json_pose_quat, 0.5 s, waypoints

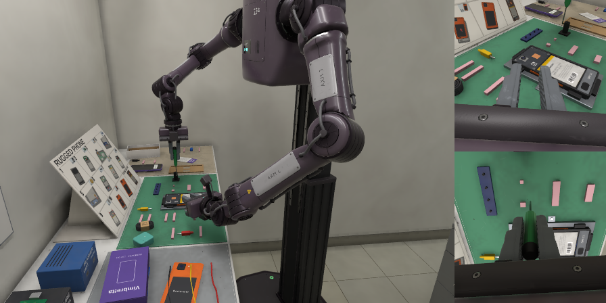R 355 -256 142, 1 3 -100, -99 16 0, 14. L 354 6 90, 31 -93 -21, -95 -31 0, 20. Base. Camera 504 862 562, -30 -89 -34, -95 32 0
{"right": {"position": [0.355, -0.256, 0.142], "rotation": [0.014, -0.648, 0.762, 0.008], "gripper": 0.014}, "left": {"position": [0.354, 0.006, 0.090], "rotation": [0.370, 0.630, -0.454, 0.509], "gripper": 0.020}, "base": [0.000, 0.000, 0.000]}

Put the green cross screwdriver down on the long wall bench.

{"right": {"position": [0.351, -0.298, 0.142], "rotation": [0.007, -0.908, 0.420, 0.012], "gripper": 0.000}, "left": {"rotation": [0.370, 0.630, -0.454, 0.510]}}
